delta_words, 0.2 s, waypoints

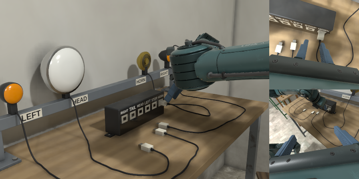R 464 117 946, -84 50 -22, -26 -2 96, 110. L 119 275 943, -44 84 33, 59 -1 81, 34. Camera 361, 0 26 97, 100 1 0

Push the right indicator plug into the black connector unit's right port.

R right 0 tipaway 0 L left 2 down 11 near 44 ccw 1
